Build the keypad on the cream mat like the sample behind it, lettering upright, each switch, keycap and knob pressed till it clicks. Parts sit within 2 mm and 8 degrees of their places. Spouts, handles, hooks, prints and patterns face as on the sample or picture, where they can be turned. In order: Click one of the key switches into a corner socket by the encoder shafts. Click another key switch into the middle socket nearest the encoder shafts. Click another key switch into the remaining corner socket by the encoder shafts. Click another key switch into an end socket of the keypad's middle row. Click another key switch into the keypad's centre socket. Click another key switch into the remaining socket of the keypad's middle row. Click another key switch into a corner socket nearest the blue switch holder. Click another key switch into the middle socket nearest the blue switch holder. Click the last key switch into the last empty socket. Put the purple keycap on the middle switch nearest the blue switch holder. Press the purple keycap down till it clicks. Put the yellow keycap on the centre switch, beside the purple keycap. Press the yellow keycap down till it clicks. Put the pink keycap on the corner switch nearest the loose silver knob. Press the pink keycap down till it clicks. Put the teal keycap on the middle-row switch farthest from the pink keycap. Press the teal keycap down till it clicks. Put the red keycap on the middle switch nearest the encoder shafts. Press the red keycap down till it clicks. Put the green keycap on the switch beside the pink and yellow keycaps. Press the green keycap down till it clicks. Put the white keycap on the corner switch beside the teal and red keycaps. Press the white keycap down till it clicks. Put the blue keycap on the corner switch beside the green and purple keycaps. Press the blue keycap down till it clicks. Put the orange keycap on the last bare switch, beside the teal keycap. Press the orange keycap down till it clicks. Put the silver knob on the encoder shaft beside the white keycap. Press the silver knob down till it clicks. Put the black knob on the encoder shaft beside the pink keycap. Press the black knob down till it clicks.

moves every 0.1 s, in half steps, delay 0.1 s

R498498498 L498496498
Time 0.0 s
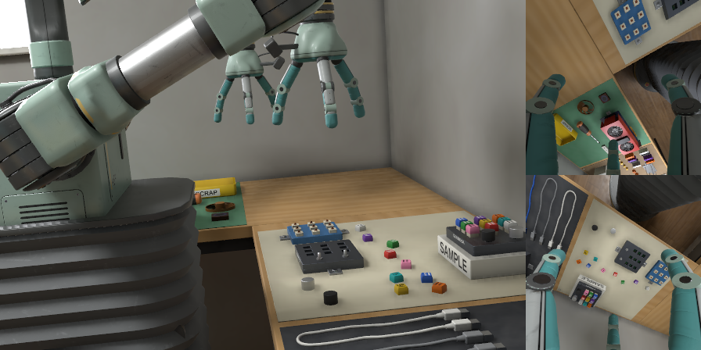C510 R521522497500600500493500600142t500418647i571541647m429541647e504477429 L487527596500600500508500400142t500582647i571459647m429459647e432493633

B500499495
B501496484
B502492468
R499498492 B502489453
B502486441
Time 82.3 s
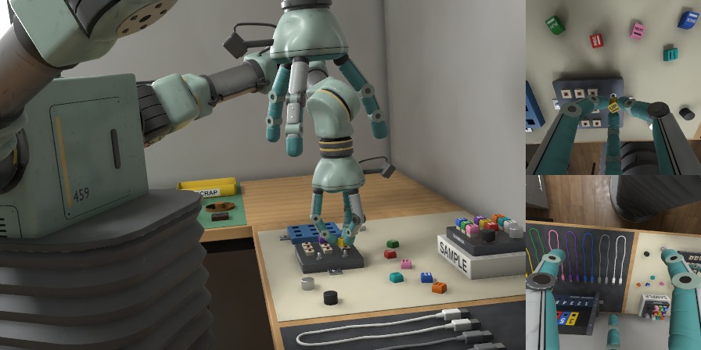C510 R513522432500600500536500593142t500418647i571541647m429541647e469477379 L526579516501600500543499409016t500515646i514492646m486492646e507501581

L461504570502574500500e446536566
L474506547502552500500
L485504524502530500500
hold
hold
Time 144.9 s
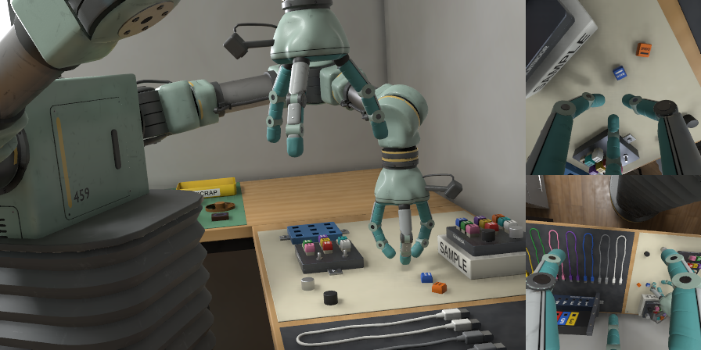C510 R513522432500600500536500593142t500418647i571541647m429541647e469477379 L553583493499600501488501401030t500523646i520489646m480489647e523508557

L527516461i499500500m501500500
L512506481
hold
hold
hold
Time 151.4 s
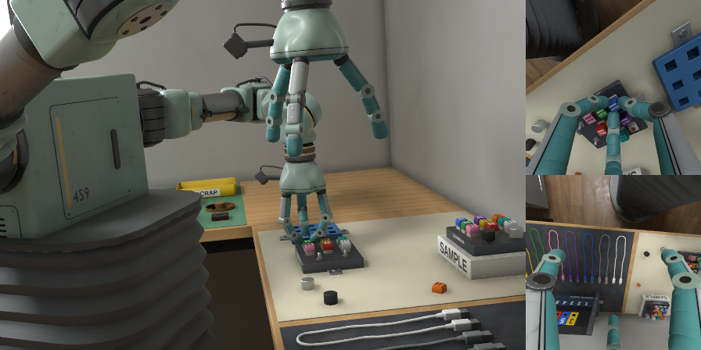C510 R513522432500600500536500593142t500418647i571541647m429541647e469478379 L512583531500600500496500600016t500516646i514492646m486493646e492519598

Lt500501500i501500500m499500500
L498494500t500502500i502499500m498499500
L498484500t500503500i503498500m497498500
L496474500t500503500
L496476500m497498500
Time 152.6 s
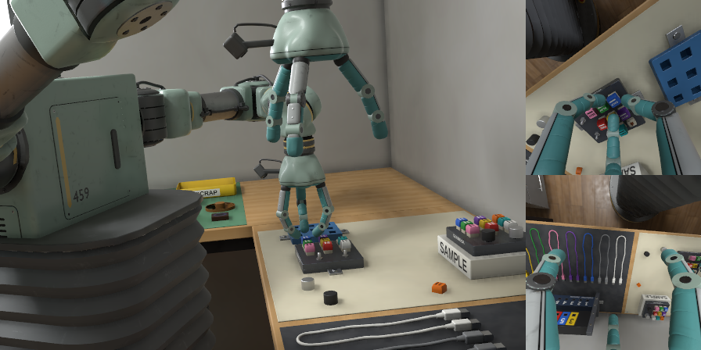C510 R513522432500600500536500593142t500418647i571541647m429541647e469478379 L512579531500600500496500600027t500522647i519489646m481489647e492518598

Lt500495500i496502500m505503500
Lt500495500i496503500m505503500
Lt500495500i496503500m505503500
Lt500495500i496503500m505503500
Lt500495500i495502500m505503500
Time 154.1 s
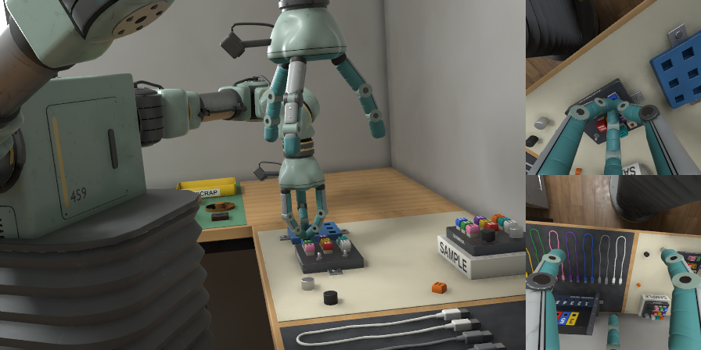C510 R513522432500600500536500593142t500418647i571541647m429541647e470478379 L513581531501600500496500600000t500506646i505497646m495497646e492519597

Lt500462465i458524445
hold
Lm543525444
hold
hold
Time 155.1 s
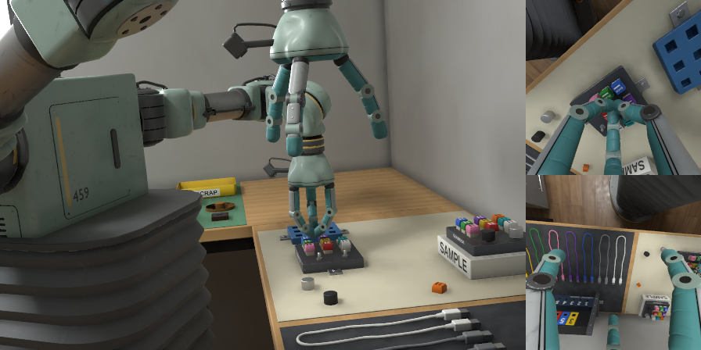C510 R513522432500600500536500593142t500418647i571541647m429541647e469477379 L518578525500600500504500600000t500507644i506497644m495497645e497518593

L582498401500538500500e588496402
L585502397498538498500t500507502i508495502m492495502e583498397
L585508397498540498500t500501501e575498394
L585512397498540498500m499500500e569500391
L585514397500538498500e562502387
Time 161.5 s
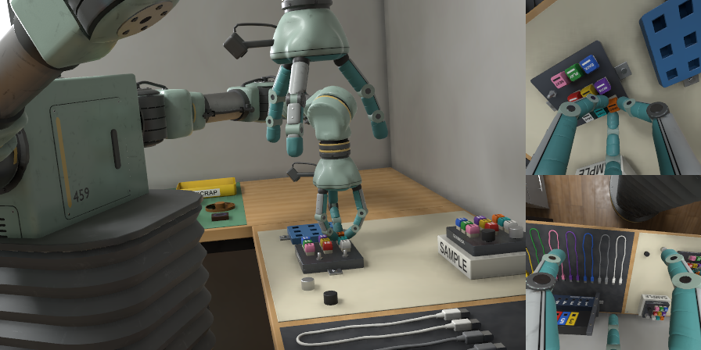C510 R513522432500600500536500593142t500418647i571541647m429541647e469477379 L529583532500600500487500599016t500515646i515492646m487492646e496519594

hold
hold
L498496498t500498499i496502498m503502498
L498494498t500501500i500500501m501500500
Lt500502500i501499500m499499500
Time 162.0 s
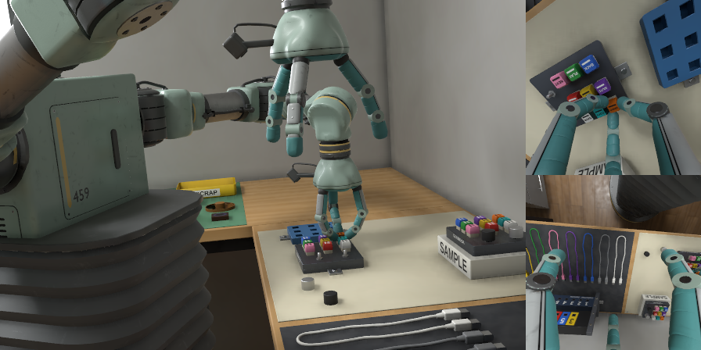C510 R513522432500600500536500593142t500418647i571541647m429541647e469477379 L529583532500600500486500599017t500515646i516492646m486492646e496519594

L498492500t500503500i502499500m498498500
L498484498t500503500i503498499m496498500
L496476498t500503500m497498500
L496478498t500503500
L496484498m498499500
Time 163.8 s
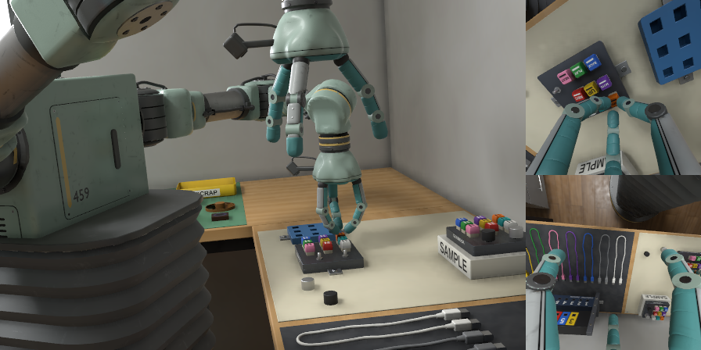C510 R513522432500600500536500593142t500418647i571541647m429541647e469477379 L529579532500600500486500599011t500514647i510494647m487492647e496518594

Lt500495500i495503500m505503500
Lt500494500m505503500
Lt500498499i498501499m502501499
L498508500t500495497i493504496m506504496
L498526500t500494497m507504496
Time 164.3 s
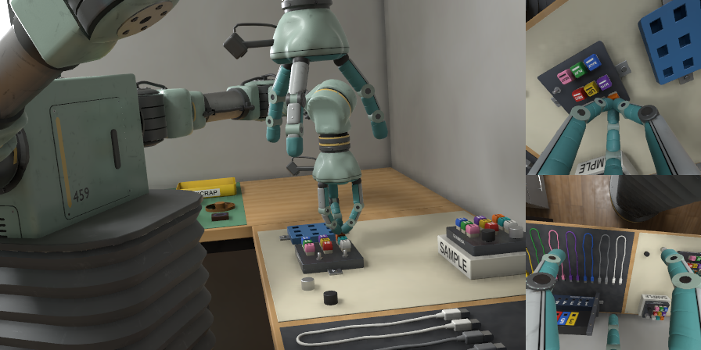C510 R513522432500600500536500593142t500418647i571541647m429541647e469477379 L529579532500600500486500599000t500508648i506496648m492495648e496518594

L498532500
L498530500t500488494i485509491m515508491
L498520500t500473482i468519471m532518472
L498502500t500462467i457525447m543524448
L500494502t500461464i456526442m543524444
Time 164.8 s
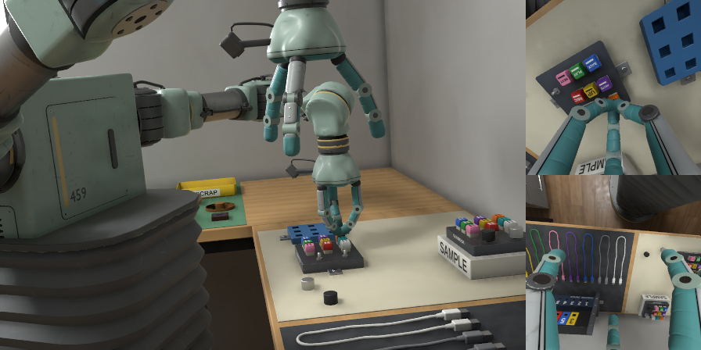C510 R513521432500600500536500593142t500418647i571541647m429541647e470478379 L529580532501600500486500599000t500506646i505497646m494497646e496519594

L500492502t500462465i457525443
Lm542524445
Li457526443
hold
hold
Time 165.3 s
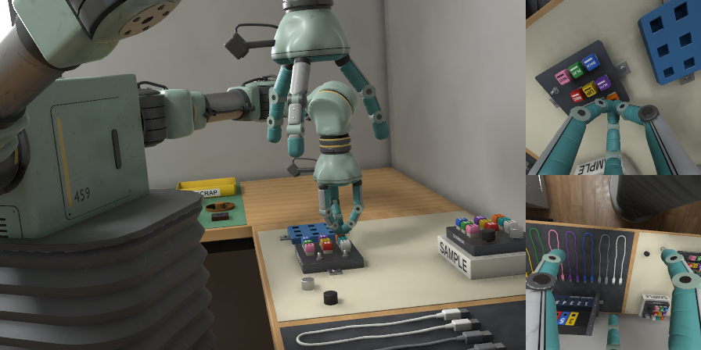C510 R514522433500600500536500593142t500418647i571541647m429541647e469477379 L529580532500600500486500599000t500505645i504497646m495497646e496519594

L490492481502512500500t500463466i458526444m542524446
L482488462502528500500t500474478i467520463m533519464
L468486432500546500500t500499494i493505490m507504490e547490461
L458486410500560500500t500519501i516491500m485492500e557490444
L452492394500568500500t500521502i519489502m482490502e569492426
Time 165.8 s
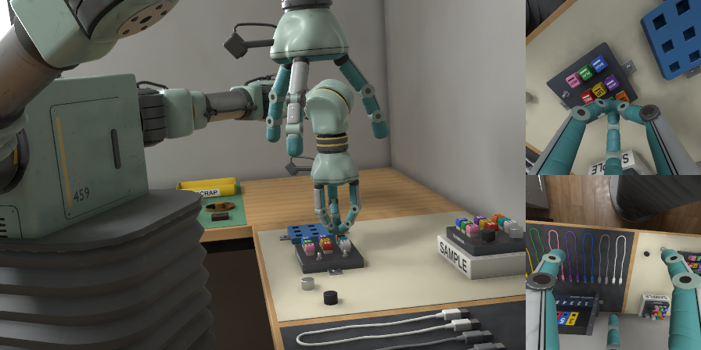C510 R513522432500600500536500593142t500418647i571541647m429541647e469477379 L527579527500600500498500600000t500507645i505497645m494498645e499518591

L449500387500570500500t500517503e574494416
L447510387500572500500i509495502
L447518389500572500500
L448524393500572500500m499499500
L452528400500570502500
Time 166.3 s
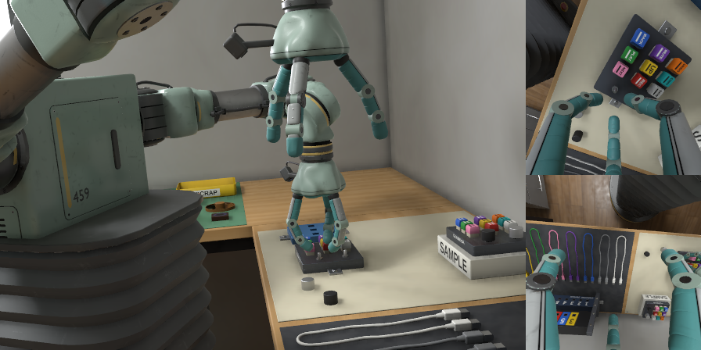C510 R513522432500600500536500593142t500418647i571541647m429541647e469477379 L516580503500600501551499586036t500527646i522487647m477488647e517517570

L460526417500562502500t500499500m501500500
L469524436498550500500m501500500
L480516461498532500500
hold
L495500493
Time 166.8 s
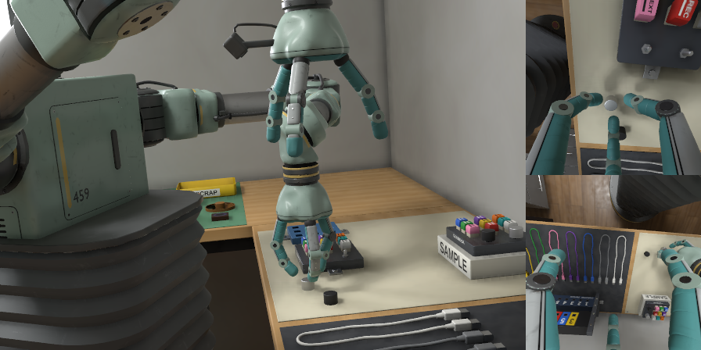C510 R513522432500600500536500593142t500418647i571541647m429541647e469477379 L510585489500600500578500562036t500526646i523487647m478488647e523520557

hold
hold
hold
L498510498
L497520496
L496522498
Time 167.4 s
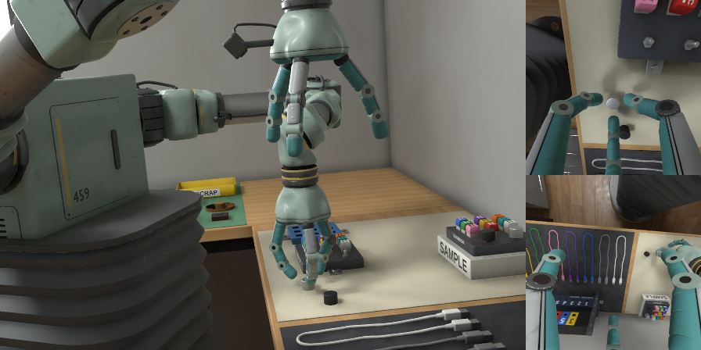C510 R513522432500600500536500593142t500418647i571541647m429541647e469477379 L510586488500600500579500561036t500526646i523487647m478488647e523521556

hold
hold
L498498500
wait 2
Lt500496500i495503500m505502500
hold
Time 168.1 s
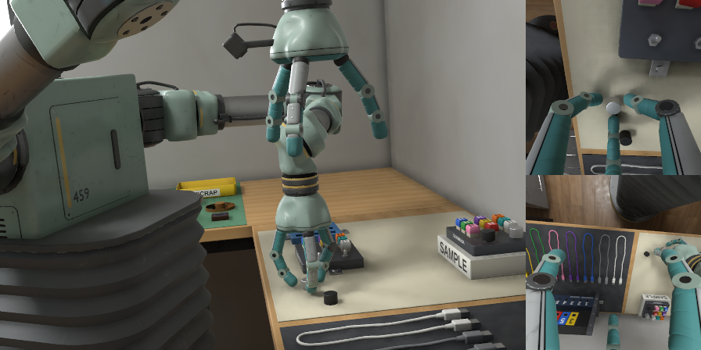C510 R513522432500600500536500593142t500418647i571541647m429541647e469477379 L510589488500600500579500561036t500526646i523487647m478488647e523522556

Lt500496500i495503500
Lt500496501i495503500m505503500
Lt500496501i495503500m504503500
Lt500495500i495503500m504503500
Lt500494500i495503500m505503500
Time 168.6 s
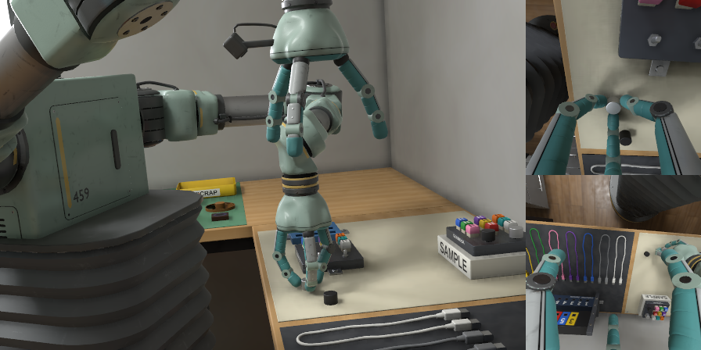C510 R513522432500600500536500593142t500418647i571541647m429541647e469477379 L510589488500600500579500561021t500519647i516491647m484491647e523522556

Lt500496498i496503497m504502498
Lt500493496i491506494m509505495
Lt500489494i486509491m514508491
L498494498i486508492
L498486498
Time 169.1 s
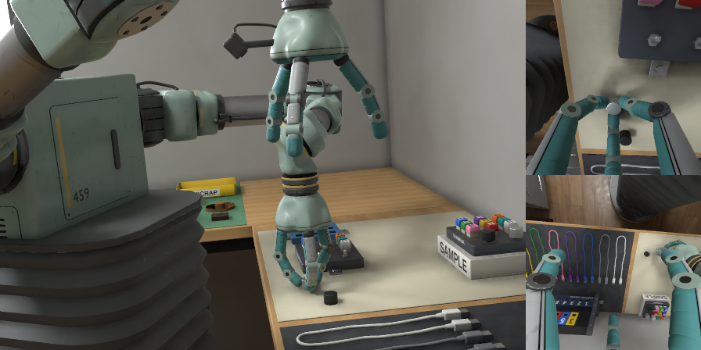C510 R513522432500600500536500593142t500418647i571541647m429541647e469477379 L510589488500600500579500561017t500517647i514492647m486492646e523522556

L505476509
L519466528
L538462553
L556462573
L568464587
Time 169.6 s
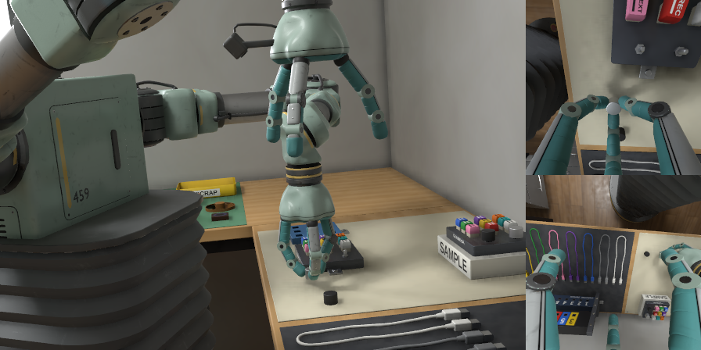C510 R513522432500600500536500593142t500418647i571541647m429541647e469477379 L513585492500600500579500561016t500517647i514492646m486492646e522519561

L572470591
L564478584
L550490568e464486552
L535498546
hold
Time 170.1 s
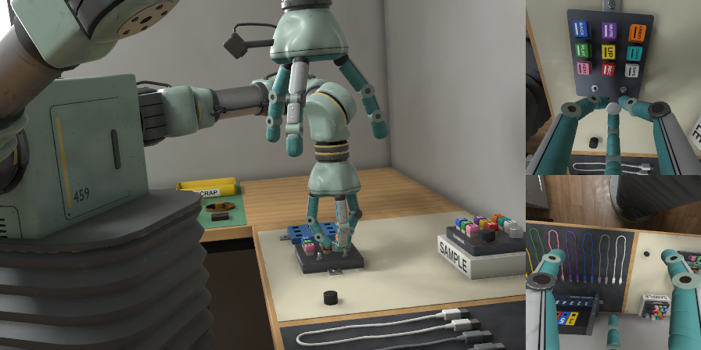C510 R513522433500600500536500593142t500418647i571541647m429541647e469478379 L526580509500600500579501561016t500517647i514492646m486492646e512515577

L507498509
hold
hold
hold
L496500500
L496506500
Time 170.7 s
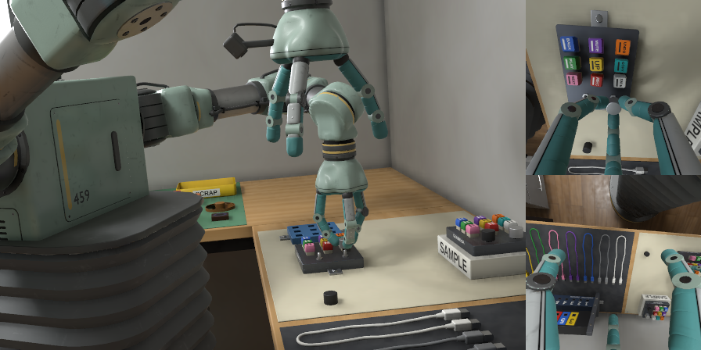C510 R513522432500600500536500593142t500418647i571541647m429541647e469478379 L529580512500600500579500561016t500517647i514492646m486492646e510514579

L496512500
L496514498
L496514498
L498514498
hold
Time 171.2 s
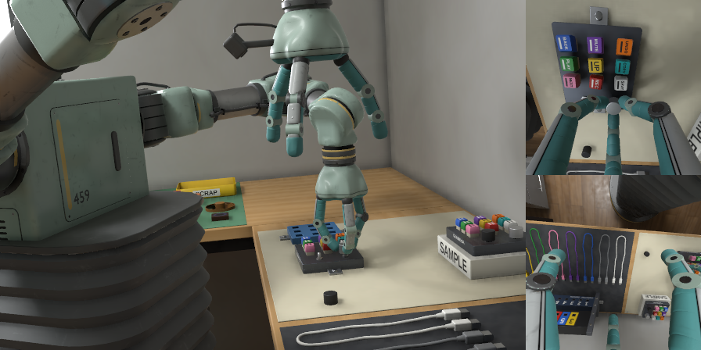C510 R513522432500600500536500593142t500418647i571541647m429541647e469478379 L529583512500600500579500561016t500517647i514492646m486492646e511515579

L498504500
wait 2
L498498500t500494498i493504497m507503497
L498496500t500499500i500500501m501500500
Lt500502500i501499500m499499500
L498494500t500503500i502499500m498499500
L498480500t500504499i503498499m497499499
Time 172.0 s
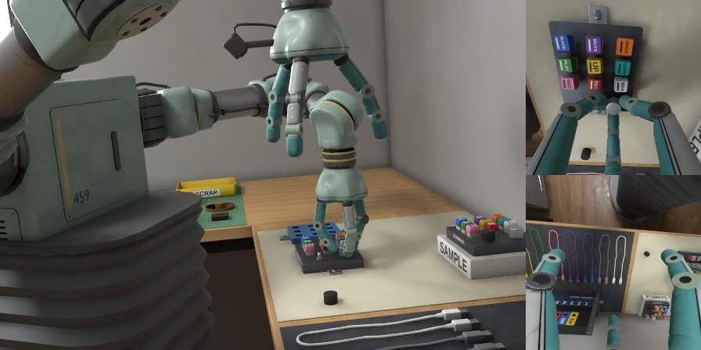C510 R513522432500600500536500593142t500418647i571541647m429541647e469478379 L529584512500600500579500561021t500519647i515491647m485491646e511516579

L498466500t500505500i506497500m495497500
L496468498
L496480498i503498500
hold
hold
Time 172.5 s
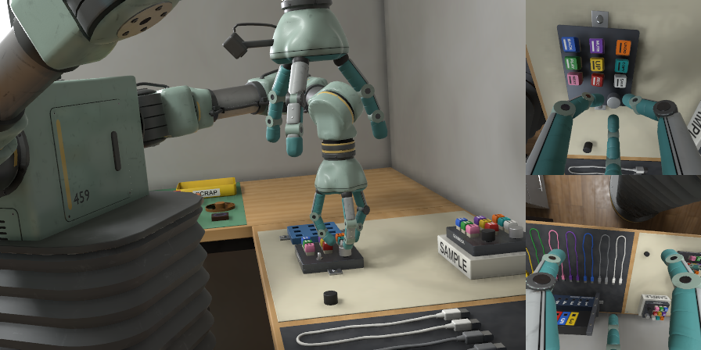C510 R513522432500600500536500593142t500418647i571541647m429541647e469478379 L529580512500600500579500561031t500524647i521488647m480488646e510514579

L498496500
hold
Lt500495500i496503500m504502500
hold
Lt500494500i496503500m504502500
Lt500495500i495503500m504503500
Lt500495500i495503500m504503500
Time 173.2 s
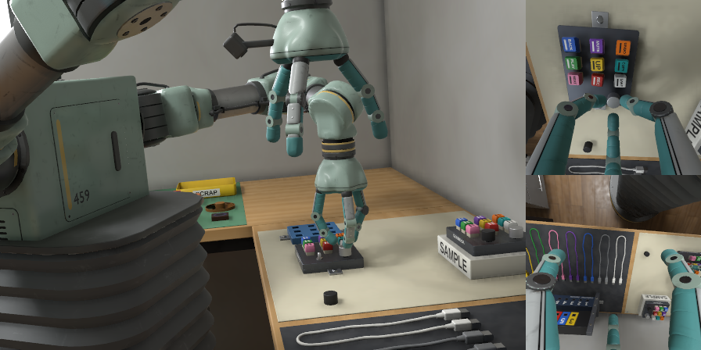C510 R513522432500600500536500593142t500418647i571541647m429541647e469478379 L529579512500600500579500561023t500519647i517490647m483490647e510514579

Lt500495500i495503500m504503500
Lt500495500i495503500m505502500
Lt500495500i495503500m505502500
Lt500495500i495503500m505502500
Lt500494500i495503500m505503500
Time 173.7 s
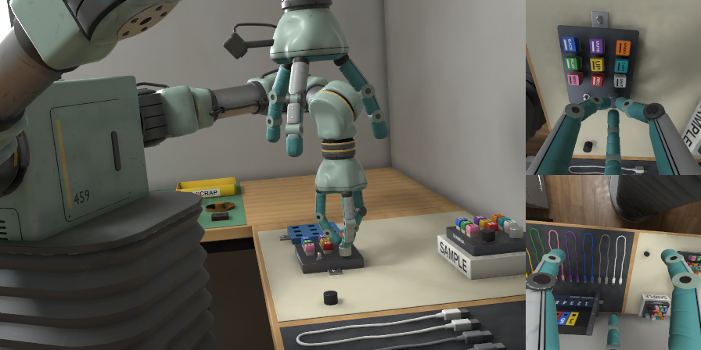C510 R513522432500600500536500593142t500418647i571541647m429541647e469478379 L529579512500600500579500561006t500511647i510495647m490494647e510514580

Lt500494500i495503500m505503500
Lm505503500
L498508498t500495498i494504497m505503498
L498528498t500494497i493504496m506504497
L498536500t500495498i494504497m505503497
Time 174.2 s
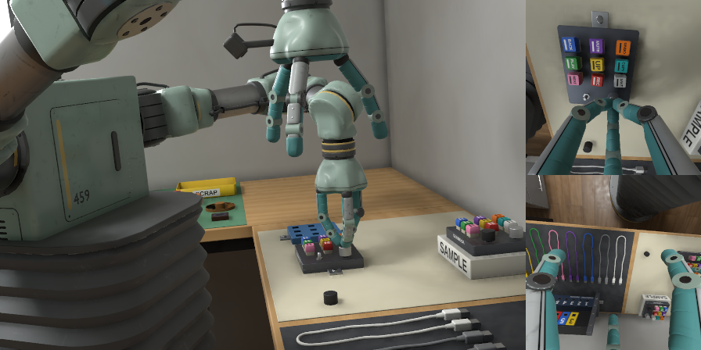C510 R513522432500600500536500593142t500418647i571541647m429541647e469478379 L529580512500600500579500561000t500507648i507496648m493496648e510514579

L498536500t500481488i476514483m523513483
L500524500t500466473i460523458m539523459
L500504500t500459462i454526441m543526442
L500494500
L500492500t500461464m542526444
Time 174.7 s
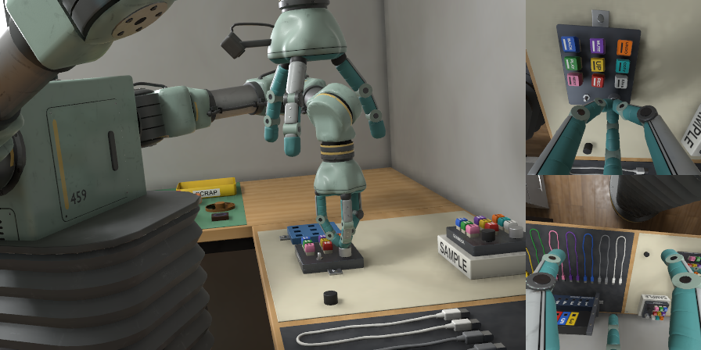C510 R513522432500600500536500593142t500418647i571541647m429541647e469478380 L528580512500600500579500561000t500505646i505497646m496496646e511515579

hold
hold
hold
hold
L493492477t500462465i456525444m542526445
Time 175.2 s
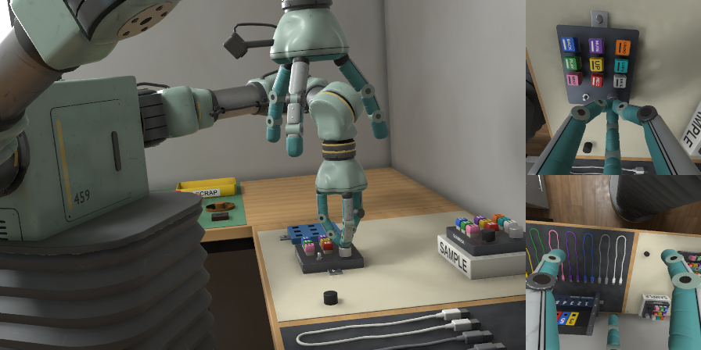C510 R513522432500600500536500593142t500418647i571541647m429541647e469478379 L529580512500600500579500561000t500504646i505497646m496496646e510514579

L487488454t500473477i465520462m533520463
L476492419t500499494i492505490m507505490
L468498393t500520500i515491500m484492500
L462508377t500521501i518488501m481490501
L461514370i516489503m483490503e561512374
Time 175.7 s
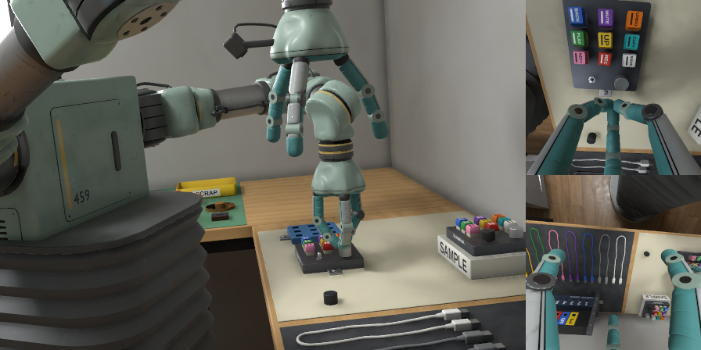C510 R513522432500600500536500593142t500418647i571541647m429541647e469478379 L526579502500600500579500561001t500509644i507497644m493496643e516514571

L463520373m491495502
L464522379
L470526400i501500500
L475524424t500499500
L485516454
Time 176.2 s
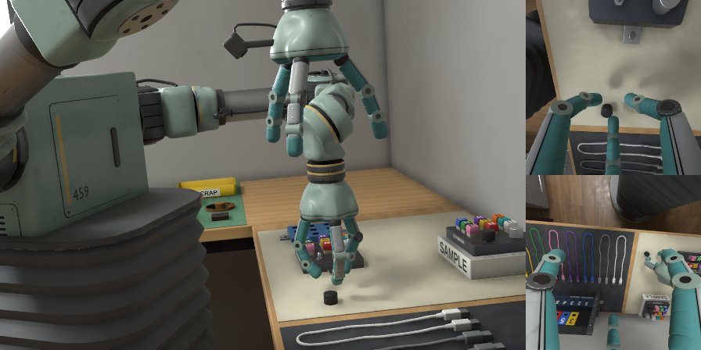C510 R513522432500600500536500593142t500418647i571541647m429541647e470477379 L519583477500600500579500561037t500527646i523486647m477487647e527518546

Li499501500m501500500
hold
hold
hold
hold
hold
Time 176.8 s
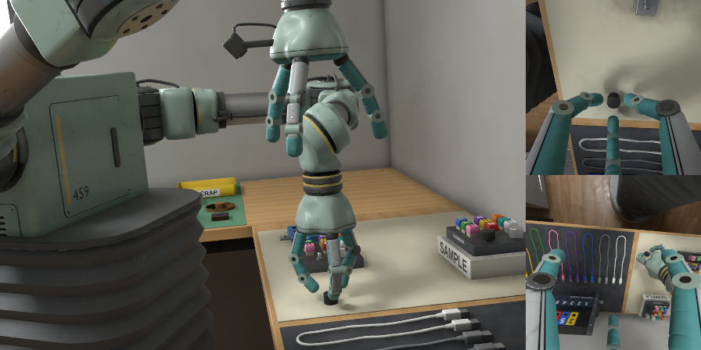C510 R513522432500600500536500593142t500418647i571541647m429541647e469477379 L517586471500600500579500561035t500526646i522487647m478487647e528520540

hold
L496498502
hold
hold
L498498500
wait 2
L498510500
L500520500
L500520500
hold
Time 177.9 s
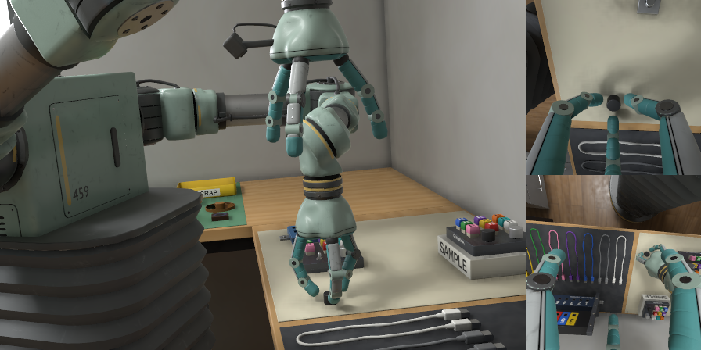C510 R513522432500600500536500593142t500418647i571541647m429541647e470477379 L518588471500600500579500561035t500526646i522487647m478487647e528521540

L498502500
hold
hold
Lt500496501i496503500m504503500
hold
Lt500495500i495503500m504503500
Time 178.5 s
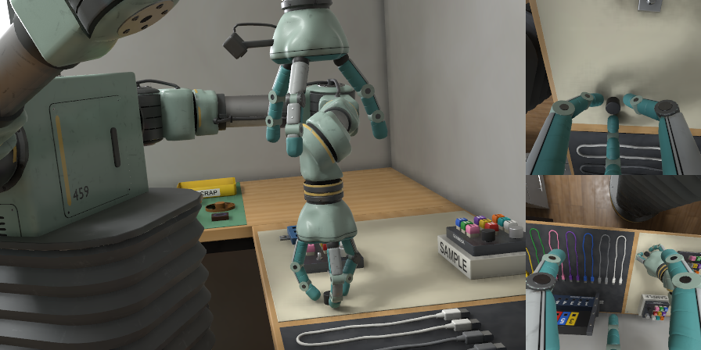C510 R513522432500600500536500593142t500418647i571541647m429541647e470477379 L518589471500600500579500561031t500524647i520488647m480488647e528522540

Lt500494500i495503500m505503500
Lt500494500i495502500m505503500
Lt500495500i495503500m505503500
Lt500499499i499501499m501501499
Lt500495498i494504497m506504497
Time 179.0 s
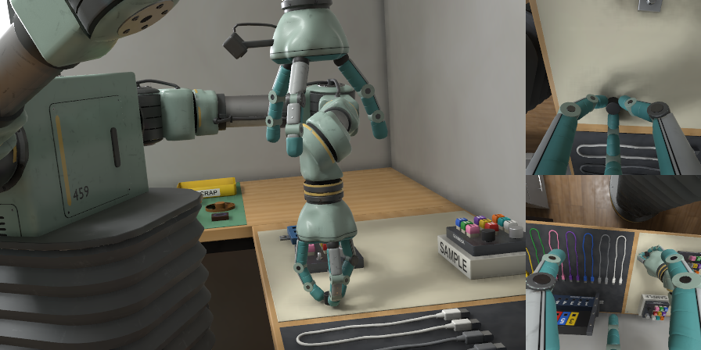C510 R513522432500600500536500593142t500418647i571541647m429541647e470477379 L518589471500600500579500561019t500517647i515491647m485491647e528522540

Lt500491496i489506494m511506494
Lt500488495i486508492m515508492
L498494500m514508492
L496486500t500490495
L497478512
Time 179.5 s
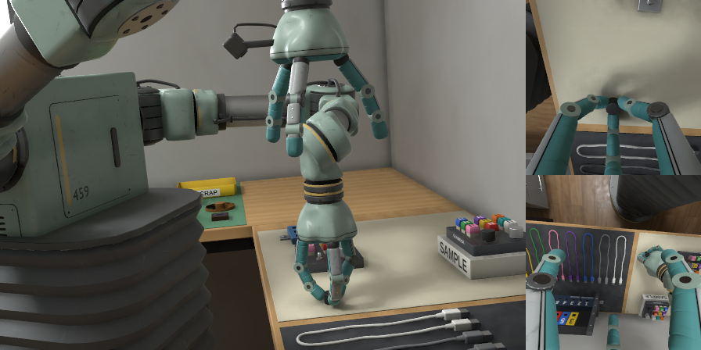C510 R513522432500600500536500593142t500418647i571541647m429541647e470477379 L518588471500600500579500561017t500516647i514492646m486492646e528522540

L496470536
L496468566
L497466592
L495470610
L496472620
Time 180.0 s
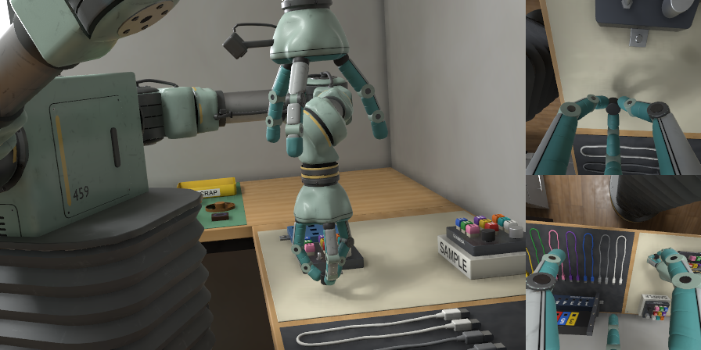C510 R513522432500600500536500593142t500418647i571541647m429541647e469477379 L518583482500600500579500561017t500516646i514492646m486492646e526518549

L494476620
L494482616502500500500
L494488602
L494496584
L495500558
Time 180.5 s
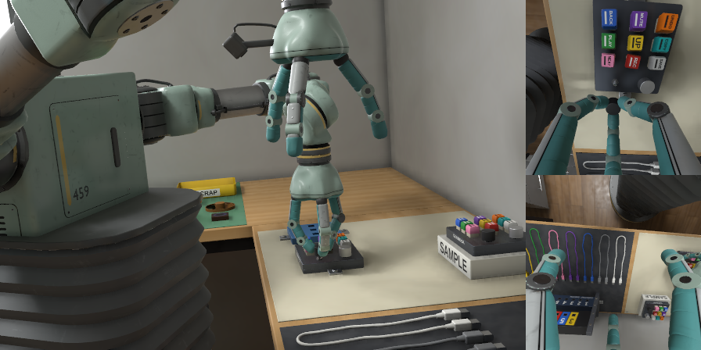C510 R513522433500600500536500593142t500418647i571541647m429541647e470477379 L517580505500600500579500561017t500516646i514492646m486492646e515515573

hold
L499498512
hold
hold
hold
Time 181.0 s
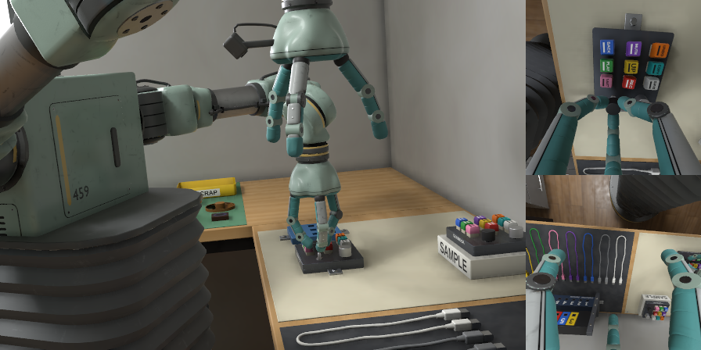C510 R513522432500600500536500593142t500418647i571541647m429541647e469477379 L517580511500600500579500561017t500516646i514492646m486492646e510515580

L498500498
L498504498
L498510498i486506493
L498514498
L496514500
L496514500
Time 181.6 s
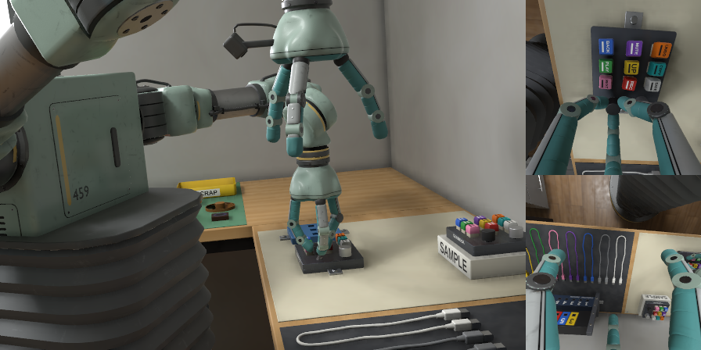C510 R513522432500600500536500593142t500418647i571541647m429541647e469477379 L517582511500600501579500561016t500516646i514492646m485492646e510517580

hold
hold
hold
L498498498t500493497i490506495m511506495
L498496498t500497499i496502499m504502499
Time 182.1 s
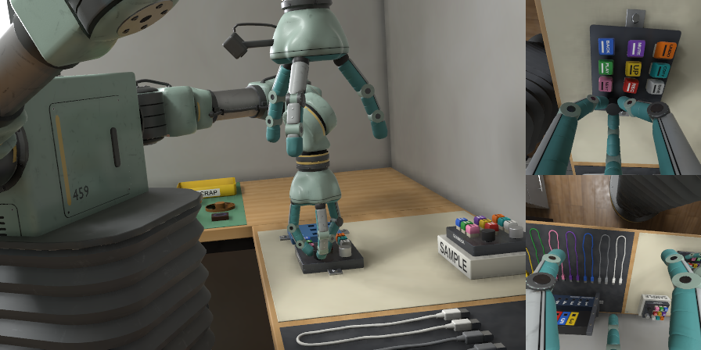C510 R513522432500600500536500593142t500418647i571541647m429541647e469477379 L517584511500600500579500561017t500516646i514492646m485492646e510517580

Lt500501500i501500500m499500500
L498494500t500502500i502499500m498499500
Re502502504 L498482500t500503499i502498499m497498499e500486500
L496468500t500504500i503498500m496498500
L496470500t500505500i504497500m496498500
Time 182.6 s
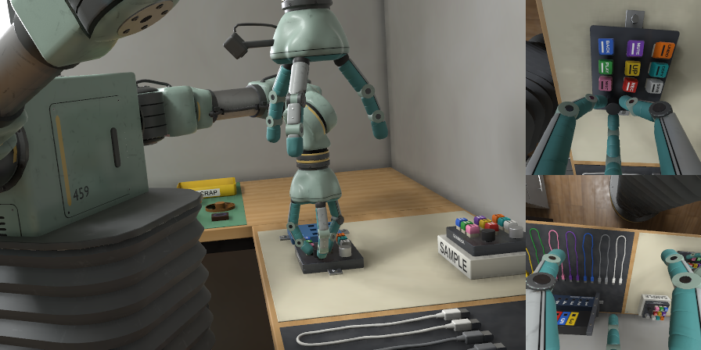C510 R513522432500600500536500593142t500418647i571541647m429541647e469477379 L517582511500600500579500561022t500519646i516490646m483490646e510517580

Lm497498500
hold
L498494498t500501500
Li501500500
L498496498
hold
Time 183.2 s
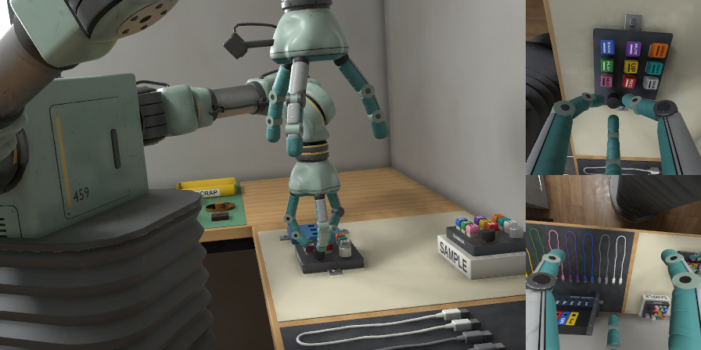C510 R513522432500600500536500593142t500418647i571541647m429541647e469477379 L517579511500600500579500561032t500524646i521488647m479488646e510514580

Lt500496500i497502500m503502500
Lt500495500i496503500m504502500
Lm504502500
Lt500495500i496503500m504502500
Lt500495500i495502500m504502500
Lt500495500i495502500m504502500
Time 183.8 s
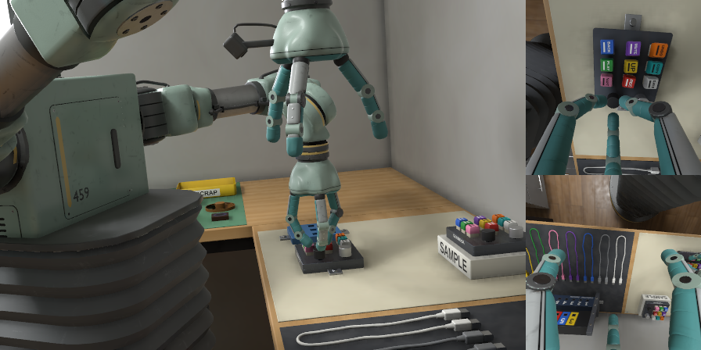C510 R513522432500600500536500593142t500418647i571541647m429541647e469477379 L517579511500600500579500561020t500517647i516491647m484491646e510514580

Lt500495500i495502500m504503500
Lt500495500i495503500m504503500
Lt500495500i495503500m504503500
Lt500495500i495503500m504502500
Lt500495500i495503500m505502500
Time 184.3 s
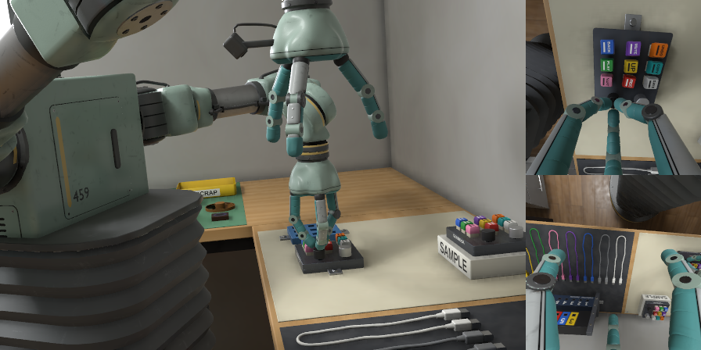C510 R513522432500600500536500593142t500418647i571541647m429541647e469477379 L517579511500600500579500561005t500509647i509495647m489494647e510514580

Lt500495500i495503500m505502500
L498500500m505503500
L498518500t500497498i495503497m504502498
L498536500t500494497i493505495m506504496
L498536500i493505496
